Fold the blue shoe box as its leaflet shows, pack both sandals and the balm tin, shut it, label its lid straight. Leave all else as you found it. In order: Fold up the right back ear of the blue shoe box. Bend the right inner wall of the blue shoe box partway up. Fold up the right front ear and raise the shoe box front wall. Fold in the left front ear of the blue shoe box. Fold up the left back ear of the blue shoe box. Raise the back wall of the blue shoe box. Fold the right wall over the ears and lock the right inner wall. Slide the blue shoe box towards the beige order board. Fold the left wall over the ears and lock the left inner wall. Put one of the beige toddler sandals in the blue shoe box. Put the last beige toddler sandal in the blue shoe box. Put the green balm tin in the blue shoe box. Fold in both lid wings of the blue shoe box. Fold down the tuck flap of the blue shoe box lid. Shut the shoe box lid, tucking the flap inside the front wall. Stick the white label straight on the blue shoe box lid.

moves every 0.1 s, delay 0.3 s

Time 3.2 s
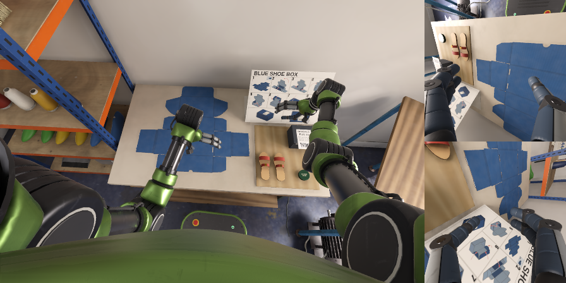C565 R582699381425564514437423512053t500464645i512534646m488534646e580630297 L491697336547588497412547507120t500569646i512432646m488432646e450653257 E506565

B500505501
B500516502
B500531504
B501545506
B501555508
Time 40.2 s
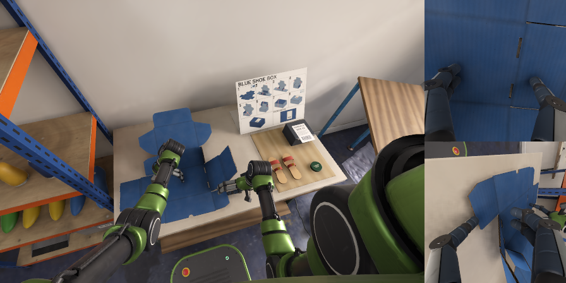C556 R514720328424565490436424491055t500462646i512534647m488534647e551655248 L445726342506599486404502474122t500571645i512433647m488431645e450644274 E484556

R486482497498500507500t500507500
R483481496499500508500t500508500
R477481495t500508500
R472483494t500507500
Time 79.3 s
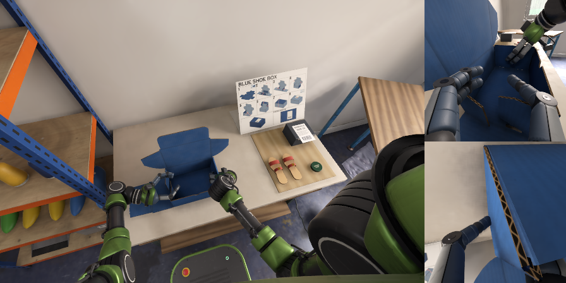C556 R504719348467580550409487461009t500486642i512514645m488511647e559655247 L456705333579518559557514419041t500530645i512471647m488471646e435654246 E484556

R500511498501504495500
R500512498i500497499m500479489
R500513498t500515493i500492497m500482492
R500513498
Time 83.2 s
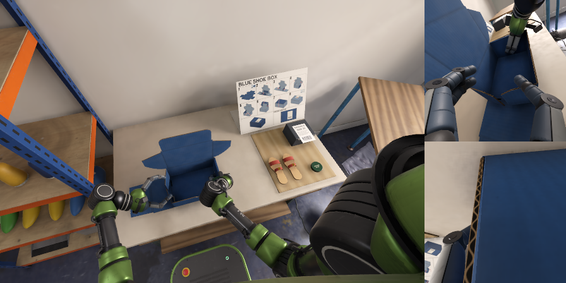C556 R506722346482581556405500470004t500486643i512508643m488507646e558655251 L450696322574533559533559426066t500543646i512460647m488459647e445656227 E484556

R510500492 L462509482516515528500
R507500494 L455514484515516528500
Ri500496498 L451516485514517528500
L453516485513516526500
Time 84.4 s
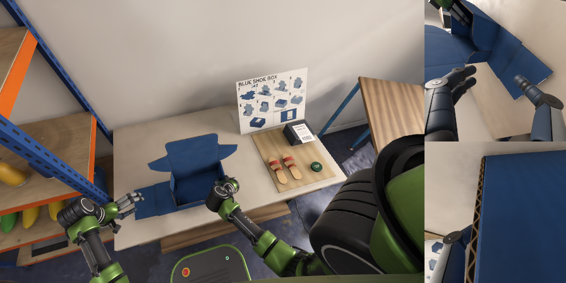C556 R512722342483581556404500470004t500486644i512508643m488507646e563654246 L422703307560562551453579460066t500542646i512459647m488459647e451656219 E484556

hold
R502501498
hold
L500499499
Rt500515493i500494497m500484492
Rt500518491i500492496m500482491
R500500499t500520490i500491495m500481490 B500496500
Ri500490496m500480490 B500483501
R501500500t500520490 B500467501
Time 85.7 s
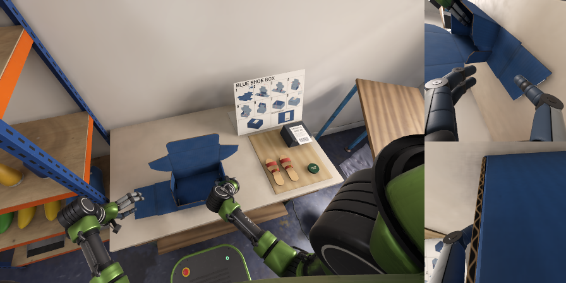C556 R515722342484581556404501471004t500486643i512508643m488506646e564654246 L424703308561561551453579460066t500542646i512459647m488459647e452656219 E484556

Rt500519491i500490495m500484492
Rt500521489i500487494m500483491
hold
Rt500519491i500491496m500483491
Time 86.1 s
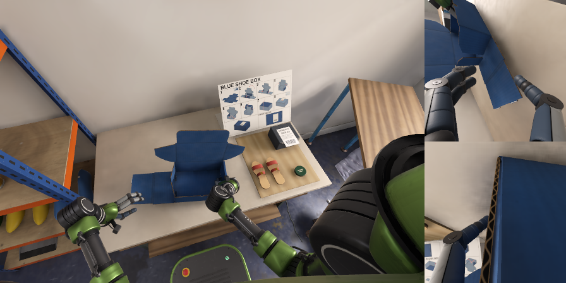C556 R510723341482582555404499471004t500486644i512510644m488505646e558654245 L420702306559563551452578460066t500542646i512459647m488459647e446655218 E484556

Ri500491496m500481490
Rt500520490m500480490
R503500499501500501500i500490495
R500500499
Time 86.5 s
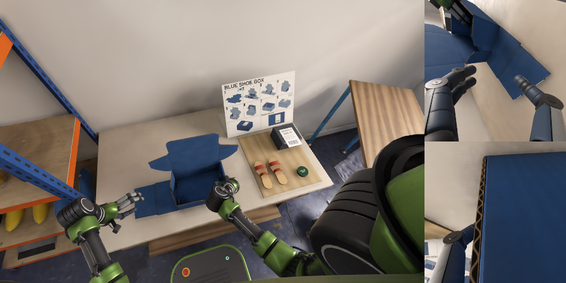C556 R514722342484581556404501471004t500486644i512508643m488506647e565654246 L423703307560562551453579460066t500542646i512459647m488459647e453656219 E484556

hold
hold
hold
hold
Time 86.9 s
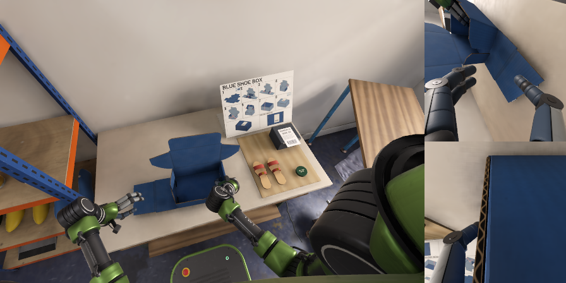C556 R512722342483581556404500471003t500486644i512508643m488506647e563654246 L422703307560562551453578460066t500542646i512459647m488459647e451656219 E484556

R501504499500500501500
R502507499500500502500 L498501501500501500500t500496500i500503500m500503500
R502507499499500505500 L483508508500507501500t500498500i500501500m500502500
R503506499499500508500 L466517517499514501500t500495499i500504499m500504499
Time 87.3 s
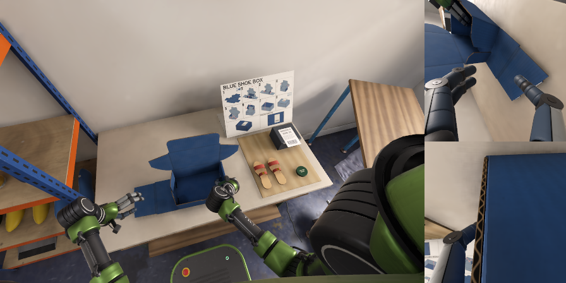C556 R513722342483581556404500471003t500486644i512508643m488506647e563654246 L422703307560562551453579460066t500542646i512459647m488459647e451656219 E484556

R504506499499500511500 L454523525499519502500t500500499i500501500m500501500
R505505500500500512500 L453526527499520502500i500499500
R505505499500500512500 L469531523499517502500t500502500i500499500
R504505499501500510500 L490533517499513502500
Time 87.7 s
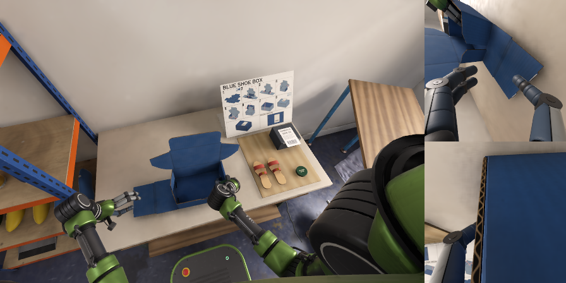C556 R513723342479582553405495471003t500486644i512508643m488506647e563654246 L415706311564562544449578465060t500539645i512462646m488462646e447656225 E484556

L511526511
R502504499503501504500 L523515509
L532505508
L539501508
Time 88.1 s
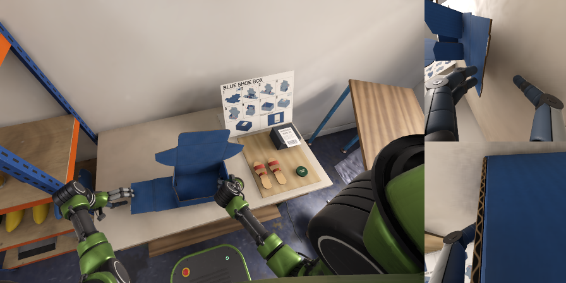C556 R514723342470581550406483471003t500486644i512508643m488506647e564654241 L406717317571564530442577475062t500540645i512461646m488461647e433654240 E484556

L544499509
L544498509
L532497506
L518494503
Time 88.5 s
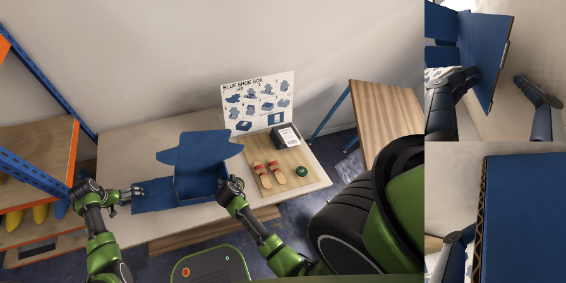C556 R514723342469581550406482471003t500486644i512508643m488506647e563654241 L416719321571564529441576475062t500540645i512461646m488461647e436655240 E484556

R500505498503500499500 L508486501
R499505498504500497500 L506475500
R499505498504500495500 L509465501501500499500
R498505498505501493500 L515458502501500498500
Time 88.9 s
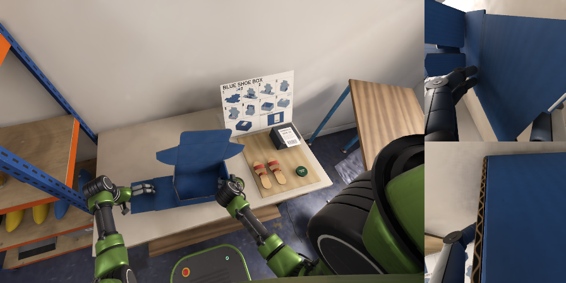C556 R514723342469581550406482471003t500486644i512508643m488506647e563654241 L426718323570565529440576475062t500540645i512461646m488461647e439655237 E484556

R498506498505501492500 L522456504502501496500
R498506498505501491500 L528456505502501495500
R498506498505501492500 L532459506502501493500
R498505498504501493500 L536463507503500492500t500498500
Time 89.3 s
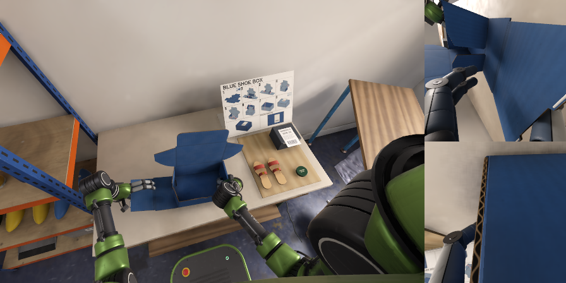C556 R513723342473582551405488470003t500486644i512508643m488506647e563654243 L429709324571564530441577475062t500540645i512461646m488461647e440656235 E484556

R499505498504501496500 L540470507503500491500
L542475507503500491500t500497501
L541482507503500491500
L538487506504500492500
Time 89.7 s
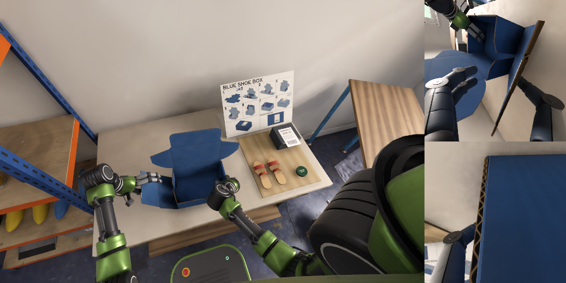C556 R513723342482583553405499470003t500486644i512508643m488506647e563654246 L441693326576557532447582478063t500542645i512461646m488461647e442656234 E484556

L534494506503500492500t500497500
L531498505503500493500
L528503505502500494500
L525508504502500494500
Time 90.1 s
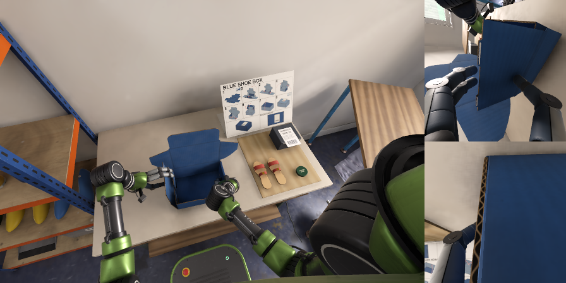C556 R512723342483583554404500470003t500486644i512508643m488506647e562654246 L454687329581549534455587481062t500540646i512461646m488461647e443656232 E484556

L522513503502500495500
L519516503502500496500
L514516502t500501499
Ri500491496 L508512501
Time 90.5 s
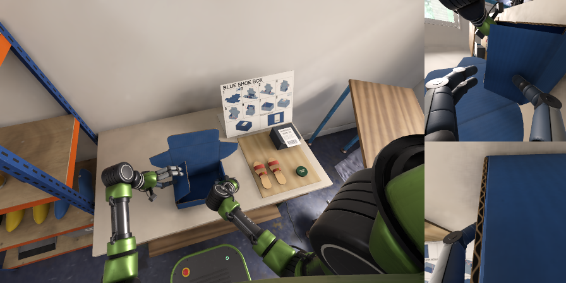C556 R513723342483583554404500471003t500486644i512508643m488506647e563654246 L464688331584542535461591484060t500539646i512461646m488461647e444656231 E484556

L500502499500500500500t500503500
L492492498499500502500t500504500
L480486495498500505500
L469486494497500508500t500505500
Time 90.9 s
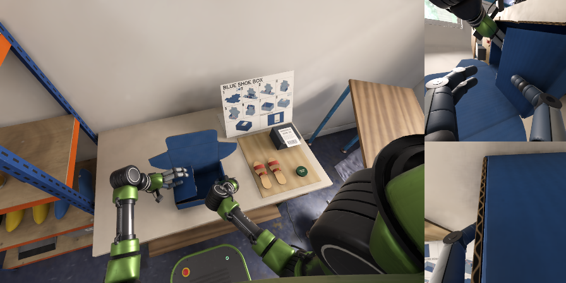C556 R512723342484583554404501471003t500486644i512508643m488506647e562655247 L468692332585539535464592485058t500537645i512461646m488461647e444656230 E484556

L460492492496500511500t500505501
L454498492495500513500
L449500492495503514500
L445499494496506515500
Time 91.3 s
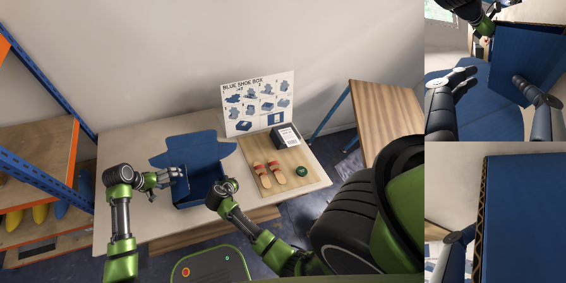C556 R512723342484583554404501471003t500486644i512508643m488506647e562655247 L460689330582545534458589483061t500540645i512461646m488461647e444656231 E484556

L444494497501508518500t500499500
L445490501508508520500t500498500
L448486504514508522500
L453485506517507522500t500498500
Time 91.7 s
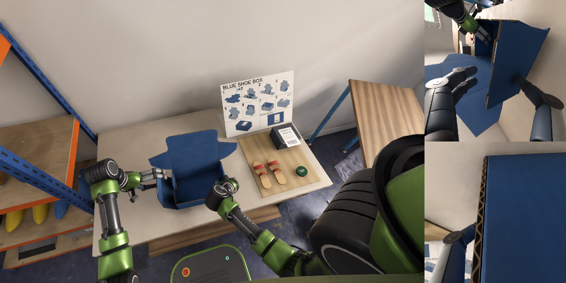C556 R512723342484583554404501471003t500486644i512508643m488506647e562655247 L443689327575560529444580480064t500543646i512461646m488461647e442656235 E484556

L467489505513505516500
hold
hold
L501499500501500501500
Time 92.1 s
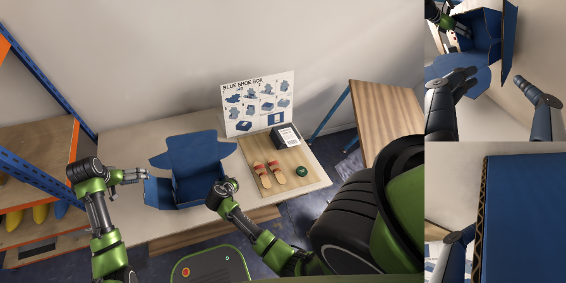C556 R513723342484583554404501471003t500486644i512508643m488506647e562655247 L427685328563571531426568495062t500541646i512461646m488461647e440655236 E484556

hold
L501499499
L499502498500500499500
L487515494501500495500
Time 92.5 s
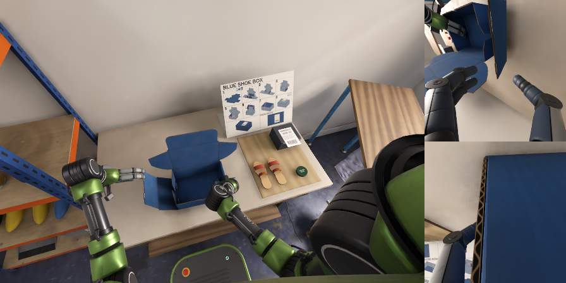C556 R512723342484583554404501471003t500486644i512508643m488506647e562655247 L422684329558574534421562501062t500540646i512461646m488461647e441655236 E484556

L475531491502501491500
L472545489503501489500
L480550491503502490500
L499549496502501492500
